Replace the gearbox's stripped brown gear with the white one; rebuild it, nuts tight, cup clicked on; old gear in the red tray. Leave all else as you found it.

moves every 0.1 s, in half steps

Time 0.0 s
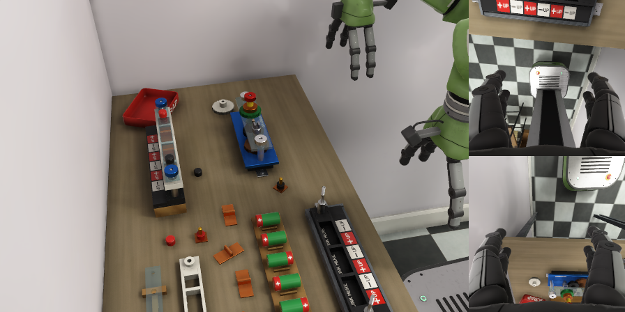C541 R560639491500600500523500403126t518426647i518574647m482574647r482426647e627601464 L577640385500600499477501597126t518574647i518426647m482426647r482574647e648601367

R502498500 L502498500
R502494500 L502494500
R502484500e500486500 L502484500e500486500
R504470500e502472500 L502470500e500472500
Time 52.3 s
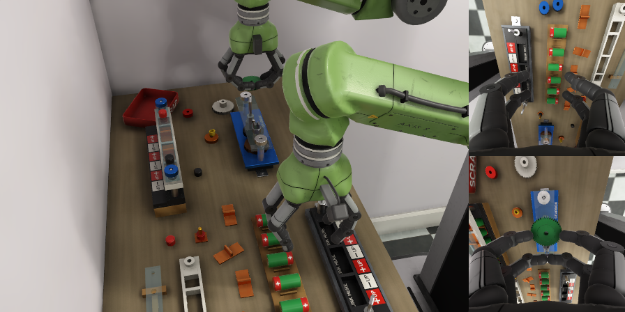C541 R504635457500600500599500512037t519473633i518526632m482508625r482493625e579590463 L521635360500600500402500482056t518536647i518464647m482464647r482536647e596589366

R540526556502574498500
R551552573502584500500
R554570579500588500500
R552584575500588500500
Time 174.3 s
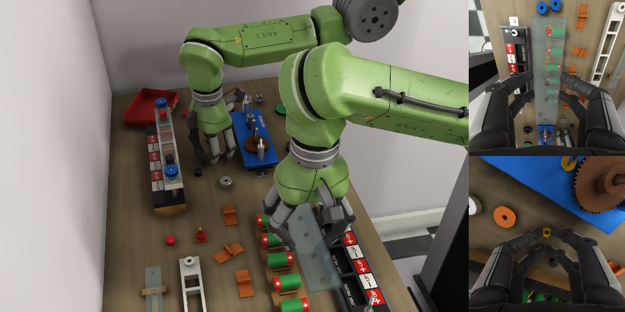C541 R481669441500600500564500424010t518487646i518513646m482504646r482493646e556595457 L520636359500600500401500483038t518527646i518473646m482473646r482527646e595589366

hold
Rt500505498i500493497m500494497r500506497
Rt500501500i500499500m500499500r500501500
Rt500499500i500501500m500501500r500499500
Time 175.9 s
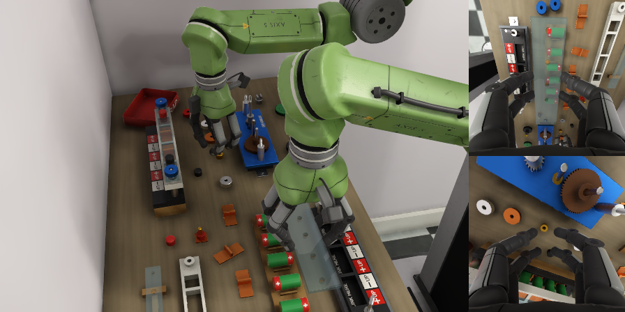C541 R484657441499600500564500423021t518480645i518517644m482512644r482485644e559596458 L520636359500600500401500483038t518527646i518473646m482473646r482527646e595589366

R582402498500504500500t500501500i500500501m500503501r500500501
R590432497t500498501i500505502m500509502r500493502
R576470497500504498500m500505501r500496501
R548506499
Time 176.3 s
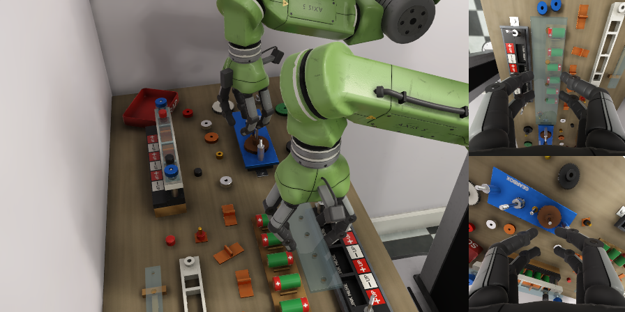C541 R500646440499600500562500421026t518479646i518521646m482520646r482479646e573598460 L520635359500600500401500483038t518527646i518473646m482473646r482527646e595589366

R520530500
R504542500
R502544500
R504540500
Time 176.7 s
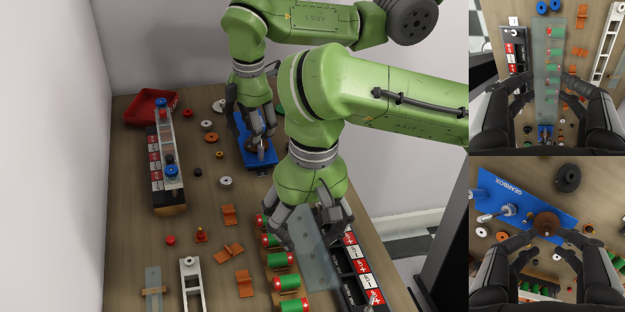C541 R501655440500600500562500421026t518479646i518521646m482521647r482479647e575599460 L520636359500600500401500483038t518527646i518473646m482473646r482527646e595589366

R504536500
R504526500
hold
R500502500500500500500
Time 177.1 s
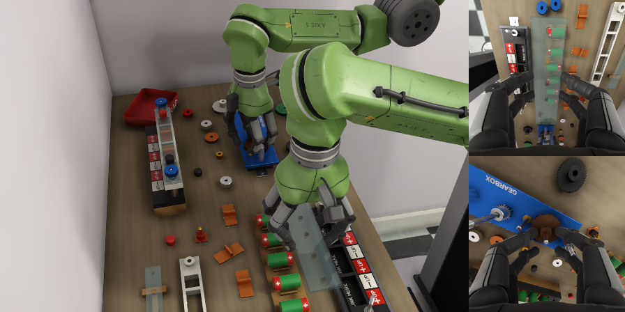C541 R502659440500600500562500421026t518479646i518521646m482521647r482479647e576600461 L520635359500600500401500483038t518527646i518473646m482473646r482527646e595589366

hold
hold
Rt500504500i500496500m500495500r500505500
hold
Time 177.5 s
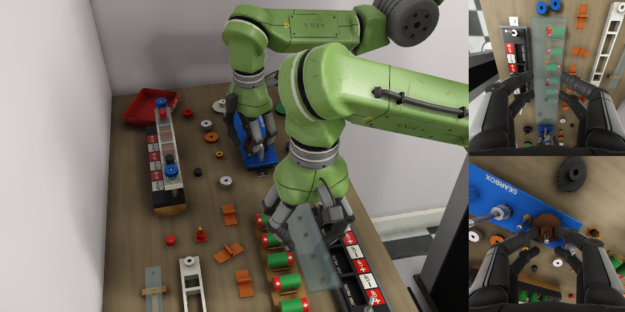C541 R501659440500600500562500421023t518480646i518520646m482519647r482480647e576600461 L520636359500600500401500483038t518527646i518473646m482473646r482527646e595589366

Rt500504500i500495500m500495500r500505500
Rt500504500i500495500m500495500r500505500
Rt500504500i500495500m500495500r500505500
Rt500504500i500495500m500495500r500505500
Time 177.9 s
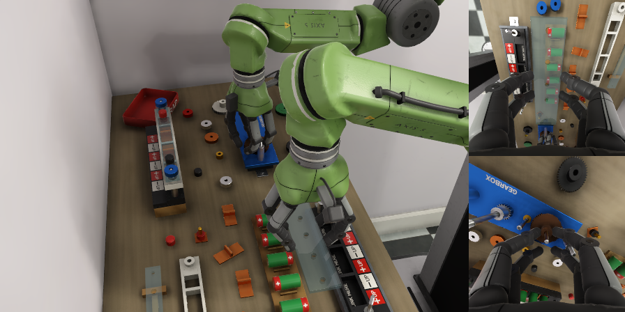C541 R501659440500600500562500421014t518485647i518515647m482513647r482486647e576600461 L520636359500600500401500483038t518527646i518473646m482473646r482527646e595589366

Rt500499500i500500499m500495500r500505500
Ri500501500m500495500r500505500
Rm500495500r500505500
Rm500495500r500505500
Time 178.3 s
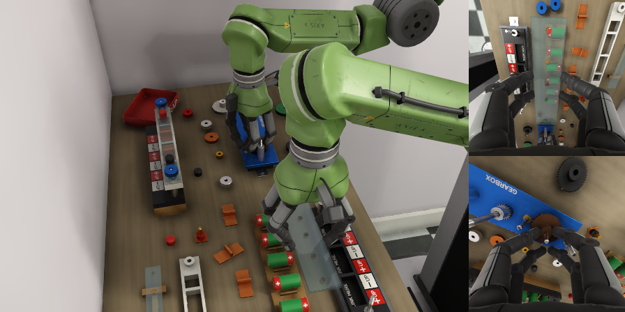C541 R501659440500600500562500421016t518483647i518516647m482508647r482492647e576600461 L520636359500600500401500483038t518527646i518473646m482473646r482527646e595589366

Rt500501499i500498499m500498499r500501499
Rt500507498i500490497m500491496r500509496
Rt500513495i500482492m500484491r500516491
Rt500515494i500478490m500480489r500520489
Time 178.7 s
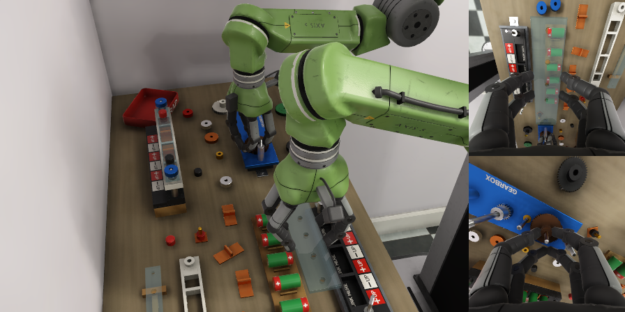C541 R501659440500600500562500421012t518486646i518513646m482505646r482494646e576600461 L520636359500600500401500483038t518527646i518473646m482473646r482527646e595589366

R502488502
R502468502i500480491
R502446500
R502432500
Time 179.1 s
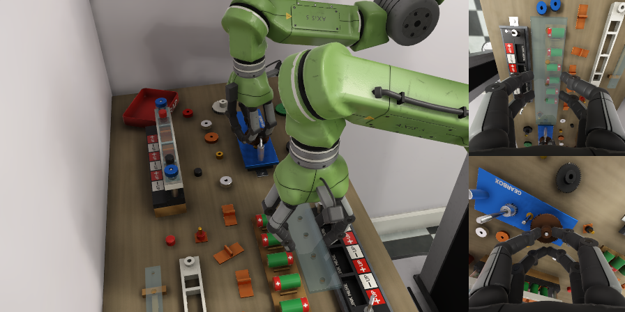C541 R501652440500600500562500421011t518486646i518513646m482505645r482494645e576599460 L520636359500600500401500483038t518527646i518473646m482473646r482527646e595589366

R502424500
R502422500
R491434509502504500500
R472454523502510504500
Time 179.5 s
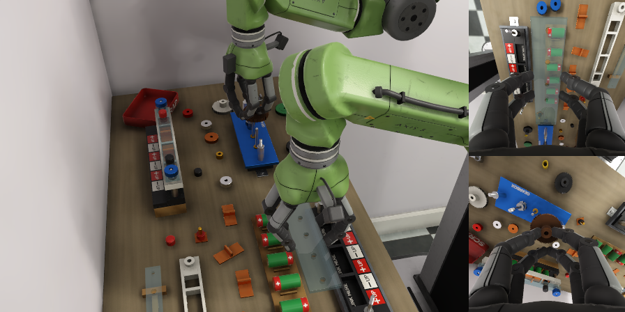C541 R500637441499600500560501420011t518486646i518513646m482505645r482494645e573596460 L520635359500600500401500483038t518527646i518473646m482473646r482527646e595589366

R448474543501520508500
R424484562501532512500
R405492576500538516500
R400498582500540518500 Lt500484495m500519495r500480494
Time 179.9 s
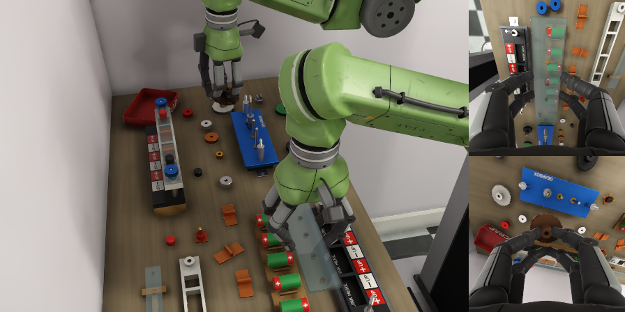C541 R483635454491600501541505409011t518486646i518513646m482505645r482494645e564595461 L520636359500600500401500483038t518527646i518473646m482473646r482527646e595589366

R400504584500540518500
R400508584498540518500
R400514582496540520500
R402520582496538520500
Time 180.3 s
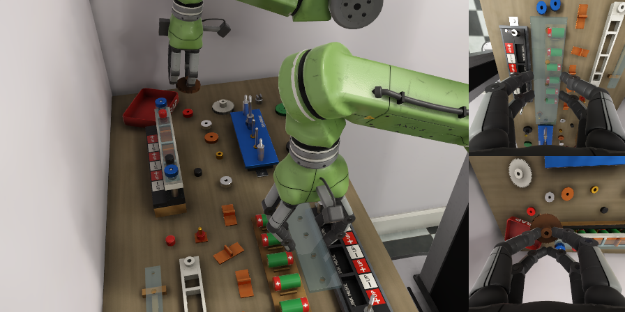C541 R462638471480598503513506401011t518486646i518513646m482505645r482494645e552592465 L520635359500600500401500483038t518527646i518473646m482473646r482527646e595589366

R405528580494538521500
R409536577494538521500
R422548566494536519500
R444558548494528517500
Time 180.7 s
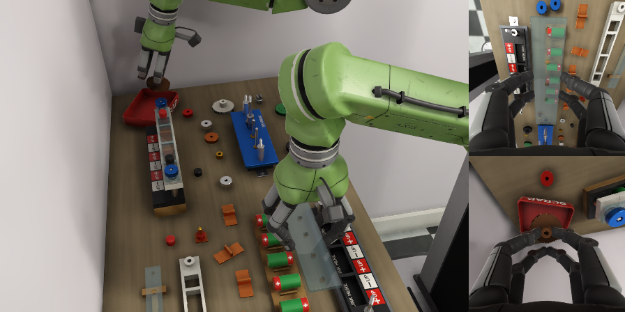C541 R444646486470595505488502401011t518486646i518513646m482505645r482494645e540587471 L520635359500600500401500483038t518527646i518473646m482473646r482527646e595589366

R470556527495518513500
R491544509
R500524500
R504510498
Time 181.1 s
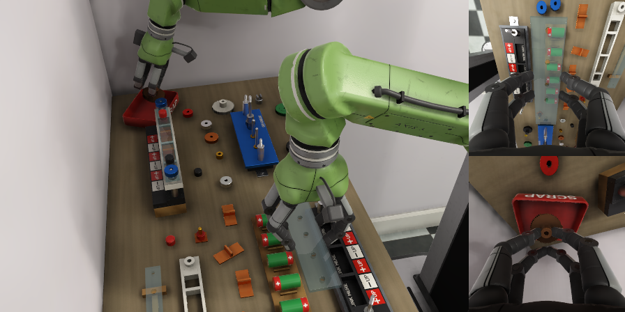C541 R441654488467594506483500402011t518486646i518513646m482505645r482494645e538586472 L520635359500600500401500483038t518527646i518473646m482473646r482527646e595589366

R502500498
hold
hold
hold
R502510498
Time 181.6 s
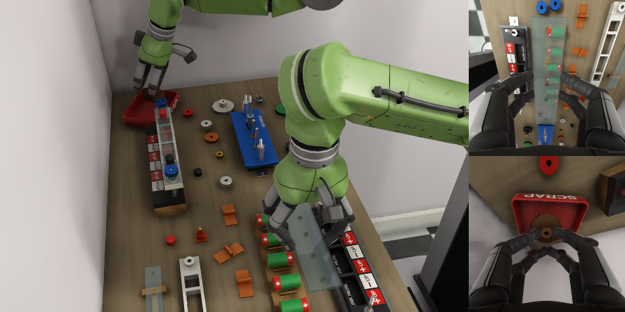C541 R441654488466594506483500402011t518486646i518513646m482505645r482494645e538586472 L520636359500600500401500483038t518527646i518473646m482473646r482527646e595589366

R500522498
R500536496
R500542498
R502536498
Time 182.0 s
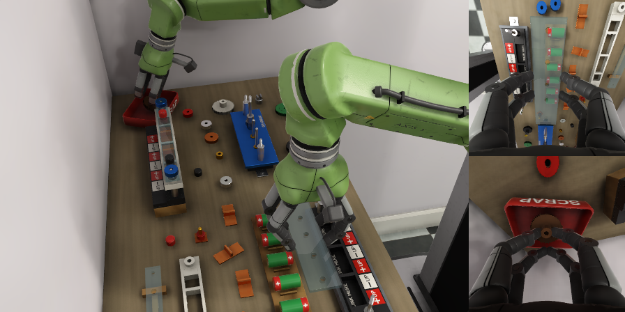C541 R441661488466594506483500401011t518486646i518513646m482505645r482494645e536585473 L520635359500600500401500483038t518527646i518473646m482473646r482527646e595589366

R502524500
hold
hold
R504500498
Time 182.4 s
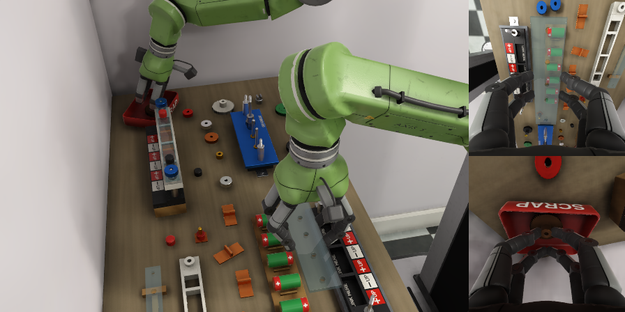C541 R440664488466594506483500401011t518486646i518513646m482505645r482494645e535584473 L520635359500600500401500483038t518527646i518473646m482473646r482527646e595589366

hold
Rt500511496i500485494m500486493r500514493
R502500500t500504499i500495499m500495498r500505498
Rt500499500i500501500m500501500r500499500
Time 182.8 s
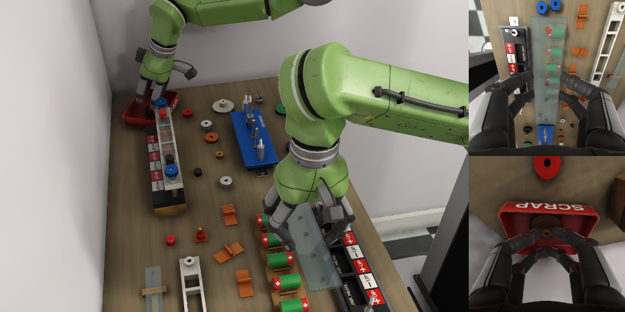C541 R440665488466594506483500401012t518486646i518514646m482505646r482494645e535584473 L520636359500600500401500483038t518527646i518473646m482473646r482527646e595589366

Ri500501500m500501500r500499500
Rt500498500i500502500m500502500r500498500
Rt500498500i500502500m500502500r500498500
Rt500494500i500506500m500507500r500493500
Rt500491500i500509500m500513500r500488500
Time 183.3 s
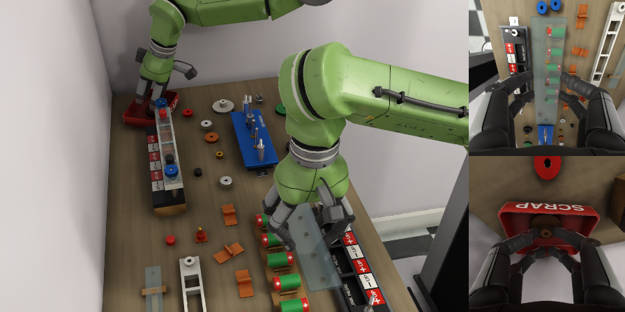C541 R440665488466594506483500401019t518482646i518517646m482511646r482489646e535584473 L520635359500600500401500483038t518527646i518473646m482473646r482527646e595589366

Rt500490501i500510501r500489501
Rt500491501i500509501m500508501r500492501
R502496500m500504501
R502478500t500499500i500501500m500501500r500499500
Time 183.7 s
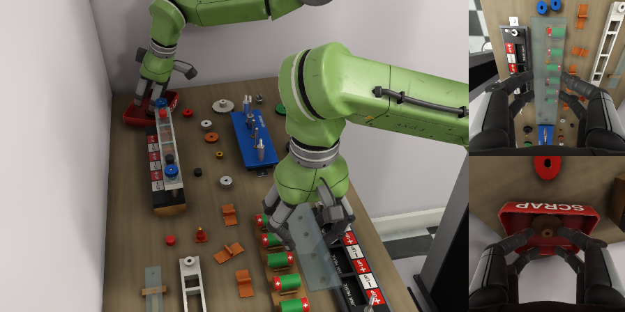C541 R441664488466594506483500401038t518472647i518526646m482521647r482479647e535584473 L520635359500600500401500483038t518527646i518473646m482473646r482527646e595589366

R502456500t500509498i500490498m500491497r500509497
R502436500t500515496i500480494m500483493r500517493
R506426499500500498500t500516495i500478492m500480492r500520492
R526438501499500492500t500499502i500504502m500508503r500492503
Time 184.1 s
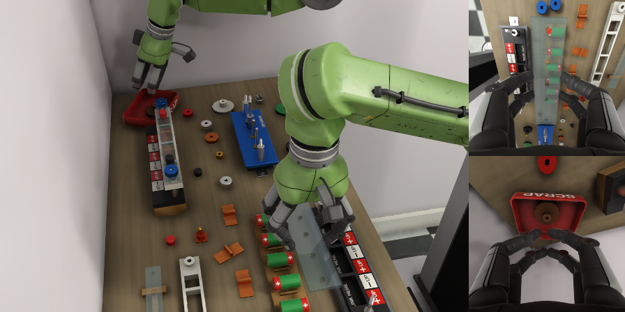C541 R441652488467594505483500402004t518487643i518507641m482506641r482494641e538586472 L520635359500600500401500483038t518527646i518473646m482473646r482527646e595589366

R553460505498500484500i500512505
R589484507496500476500
R618498511495500472500
R634516511495500470500
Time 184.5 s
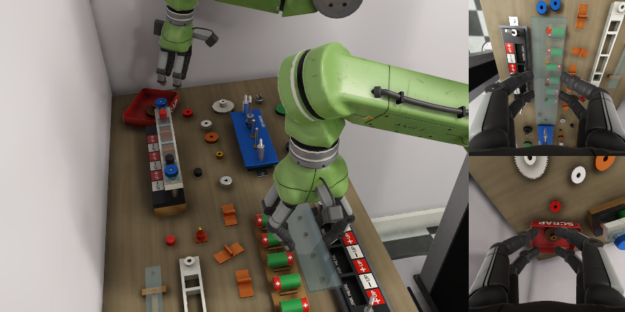C541 R461649490482598503483500402025t518479647i518521647m482520647r482480647e546590472 L520636359500600500401500483038t518527646i518473646m482473646r482527646e595589366

R632528511495500470500
R607544508495500472500m500501500
R577552507496500476500
R542546502
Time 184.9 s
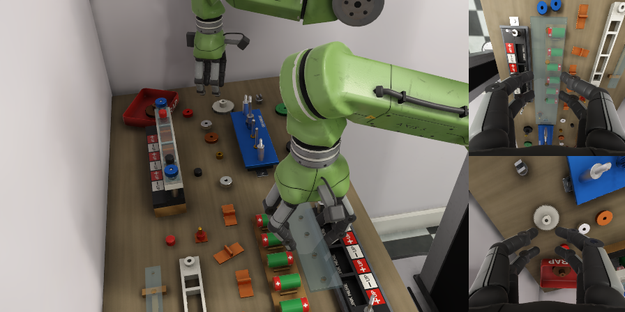C541 R480658491498600500483500402026t518479647i518521647m482521647r482479647e556595472 L520635359500600500401500483038t518527646i518473646m482473646r482527646e595589366

R516532500499500494500
R504516500
R502504500
hold
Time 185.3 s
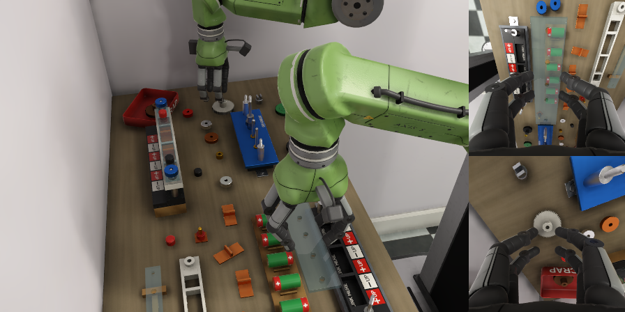C541 R481661491500600500482500402026t518479647i518521647m482521647r482479647e556595472 L520636359500600500401500483038t518527646i518473646m482473646r482527646e595589366

hold
hold
hold
hold
R502506498
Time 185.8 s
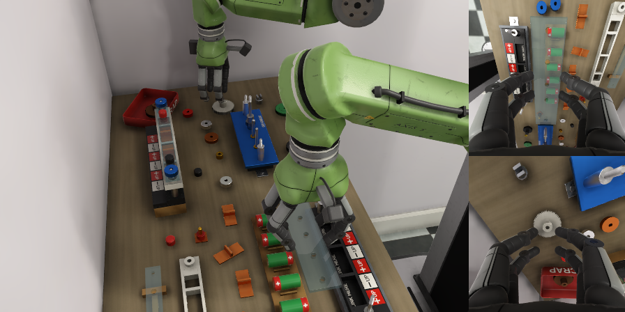C541 R481661491500600500482500402026t518479647i518521647m482521647r482479647e556595472 L520636359500600500401500483038t518527646i518473646m482473646r482527646e595589366

R502516498
R502526498
R502528498
R502520498
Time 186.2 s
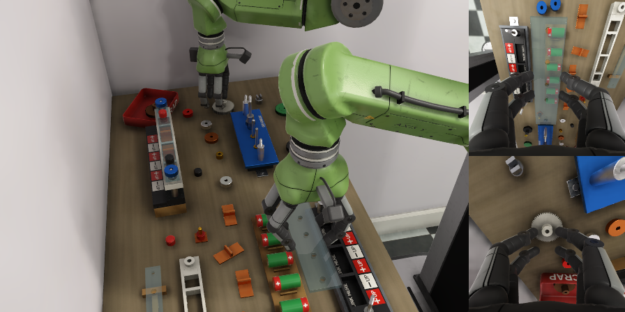C541 R481667491500600500482500402026t518479647i518521647m482521647r482479647e556595472 L520635359500600500401500483038t518527646i518473646m482473646r482527646e595589366

hold
hold
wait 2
Rt500504500i500497500m500497500r500503500
Rt500506500i500495500m500494500r500506500
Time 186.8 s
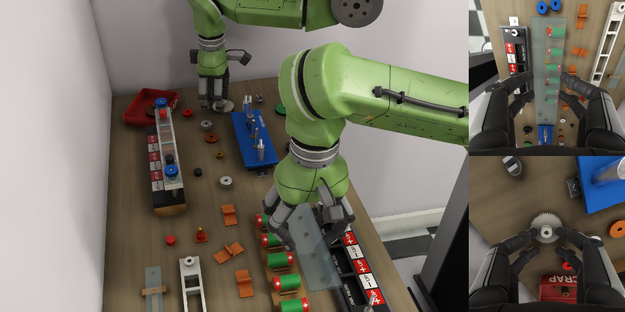C541 R481667491500600500482500402025t518480647i518521647m482521647r482479647e556595472 L520635359500600500401500483038t518527646i518473646m482473646r482527646e595589366

R502498500
Rt500506500i500495500m500494500r500506500
Rt500506500i500495500m500494500r500506500
Rt500501500i500499500m500494500r500506500
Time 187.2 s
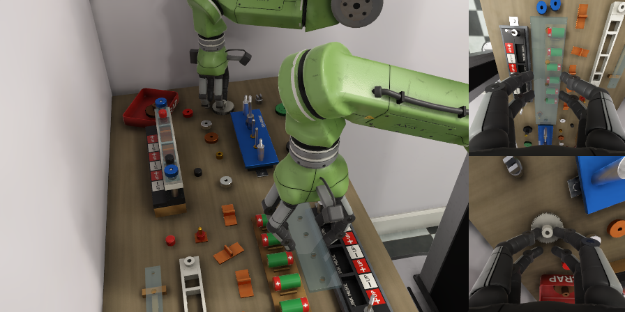C541 R481667491500600500482500402014t518486647i518517647m482514647r482486647e556595472 L520635359500600500401500483038t518527646i518473646m482473646r482527646e595589366

Rm500494499r500506499
Rm500494499r500506499
Rm500495500r500506500
Rm500495500
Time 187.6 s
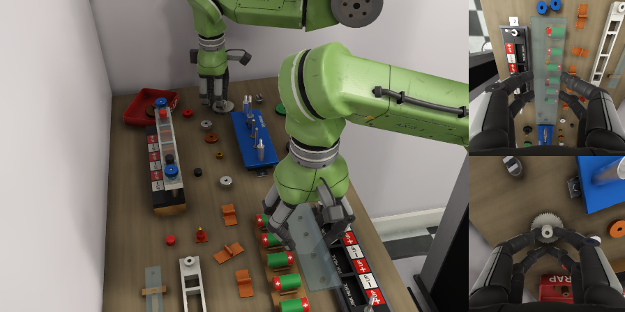C541 R481667491500600500482500402015t518485647i518517647m482508646r482493647e556595472 L520636359500600500401500483038t518527646i518473646m482473646r482527646e595589366

Rt500505498i500494498m500497498r500503498
Rt500511496i500486495m500489494r500511494
Rt500515493i500479491m500482490r500518489
Rt500516493i500477490m500481490r500519489
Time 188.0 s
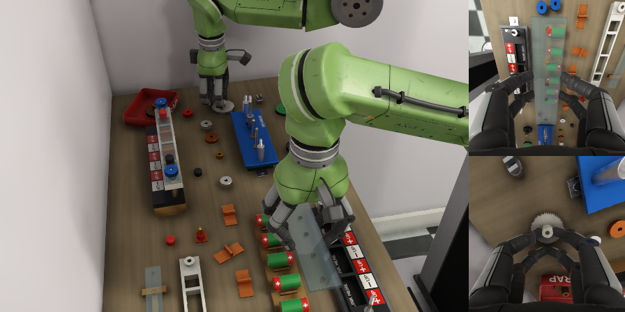C541 R481667491500600500482500402012t518487647i518515647m482506646r482495646e556595472 L520635359500600500401500483038t518527646i518473646m482473646r482527646e595589366

R502496500m500481490
R502490500
R502478498500498500500
R505448489500490500500
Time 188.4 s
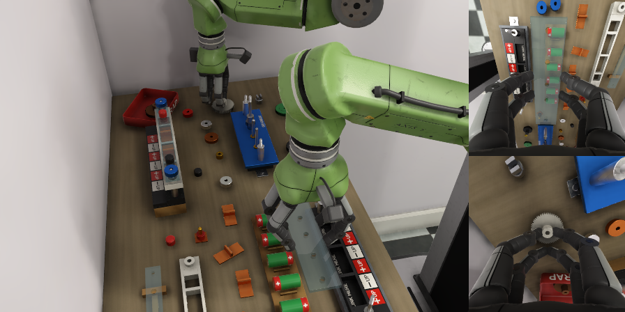C541 R481665491500600500483500401011t518488646i518515647m482506645r482495645e556595472 L520636359500600500401500483038t518527646i518473646m482473646r482527646e595589366

R510416477500478500500
R517392452500466500500
R529386427500458498500
R539394404500454498500
